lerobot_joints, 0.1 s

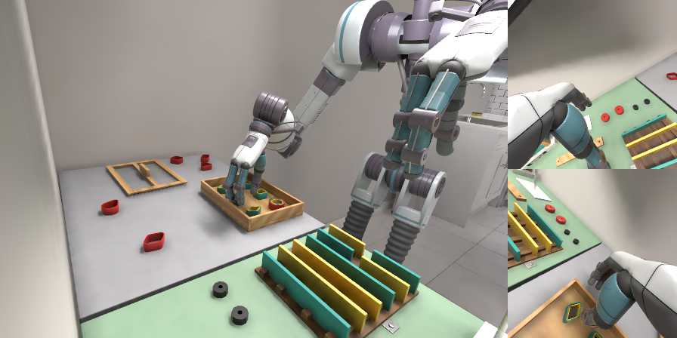R joints 19 28 -22 127 19 -85 19, 545 -145 87, 1 -2 -100, 96 27 0, 54, tips 21 21 153, 34 95 155, 9 95 154. L joints 58 61 -36 128 52 -90 50, 598 280 333, 0 0 -100, -100 0 0, 119, tips 22 14 152, 30 -130 154, 6 -130 154. Torso joints 547. Base. Camera 991 404 416, -61 -72 -34, -78 63 7
{"right_j1.pos": 19.4, "right_j2.pos": 28.1, "right_j3.pos": -21.7, "right_j4.pos": 127.1, "right_j5.pos": 18.7, "right_j6.pos": -84.8, "right_j7.pos": 19.4, "right_grip.pos": 45, "right_thumb_x.pos": 21.4, "right_thumb_y.pos": 20.8, "right_thumb_z.pos": 152.9, "right_index_x.pos": 33.7, "right_index_y.pos": 95.0, "right_index_z.pos": 154.9, "right_middle_x.pos": 9.1, "right_middle_y.pos": 95.0, "right_middle_z.pos": 154.4, "left_j1.pos": 57.8, "left_j2.pos": 60.7, "left_j3.pos": -35.6, "left_j4.pos": 128.1, "left_j5.pos": 52.3, "left_j6.pos": -90.3, "left_j7.pos": 49.6, "left_grip.pos": 100, "left_thumb_x.pos": 21.5, "left_thumb_y.pos": 13.6, "left_thumb_z.pos": 151.9, "left_index_x.pos": 29.9, "left_index_y.pos": -129.6, "left_index_z.pos": 153.6, "left_middle_x.pos": 5.8, "left_middle_y.pos": -130.1, "left_middle_z.pos": 154.5, "t1.pos": 547.3, "forward.pos": 0.0, "left.pos": 0.0, "turn_left.pos": 0.0}

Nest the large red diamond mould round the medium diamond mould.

{"right_j1.pos": 23.1, "right_j2.pos": 23.9, "right_j3.pos": -22.0, "right_j4.pos": 121.9, "right_j5.pos": 12.1, "right_j6.pos": -86.7, "right_j7.pos": 24.2, "right_grip.pos": 45, "right_thumb_x.pos": 21.3, "right_thumb_y.pos": 21.0, "right_thumb_z.pos": 153.0, "right_index_x.pos": 33.7, "right_index_y.pos": 95.5, "right_index_z.pos": 154.1, "right_middle_x.pos": 9.1, "right_middle_y.pos": 94.8, "right_middle_z.pos": 154.4, "left_j1.pos": 57.7, "left_j2.pos": 60.7, "left_j3.pos": -35.5, "left_j4.pos": 128.0, "left_j5.pos": 52.3, "left_j6.pos": -90.2, "left_j7.pos": 49.6, "left_grip.pos": 100, "left_thumb_x.pos": 21.5, "left_thumb_y.pos": 13.6, "left_thumb_z.pos": 151.9, "left_index_x.pos": 29.9, "left_index_y.pos": -129.6, "left_index_z.pos": 153.6, "left_middle_x.pos": 5.8, "left_middle_y.pos": -130.1, "left_middle_z.pos": 154.5, "t1.pos": 547.3, "forward.pos": -0.1, "left.pos": 0.0, "turn_left.pos": 0.0}
